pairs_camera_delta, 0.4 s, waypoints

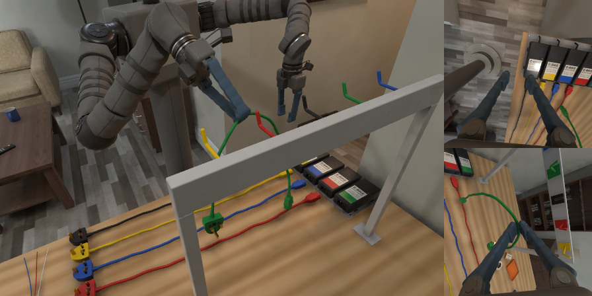R 37 -69 540, 63 77 -13, 19 -31 -93, 5. L 236 -122 974, 5 80 60, 47 51 -72, 40. Camera 659, -5 -79 -60

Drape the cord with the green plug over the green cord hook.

R: position x=+86 y=-57 z=-45 rotation rx=-0.2 ry=+0.2 rz=-0.1 grip=-5 | L: position x=+0 y=+0 z=+0 rotation rx=-0.1 ry=+0.0 rz=+0.0
